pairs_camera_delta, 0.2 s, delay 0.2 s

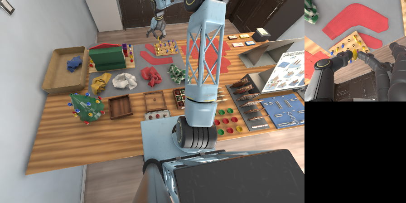R 54 -569 976, 4 22 97, -88 -45 14, 9, tips 0 -18 175, 30 95 176, 0 15 178, -30 96 176. Base. Camera 1655, 0 -43 -90

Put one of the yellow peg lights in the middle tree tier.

position x=-49 y=+46 z=-105 rotation rx=-0.7 ry=+0.0 rz=+0.1 grip=-9 thumb thumb_x=+0 thumb_y=+8 thumb_z=-3 index index_x=+0 index_y=+0 index_z=+0 middle middle_x=+0 middle_y=-14 middle_z=-6 ring ring_x=+0 ring_y=-2 ring_z=+1 | base forward=+0 left=+0 turn_left=+0.0
